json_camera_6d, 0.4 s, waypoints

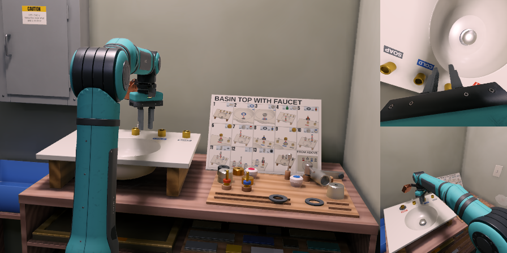R -158 -2 1579, -4 98 20, -85 7 -52, 25. Base. Camera 1328, 3 -98 -21
{"arm": {"position": [-0.158, -0.002, 1.579], "rotation": [0.523, 0.196, -0.829, -0.851, 0.073, -0.520], "gripper": 0.025}, "base": [0.000, 0.000, 0.000]}

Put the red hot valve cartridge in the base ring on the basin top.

{"arm": {"position": [-0.016, 0.033, 1.493], "rotation": [0.221, 0.209, -0.953, -0.975, 0.010, -0.224], "gripper": 0.025}, "base": [0.000, 0.000, 0.000]}
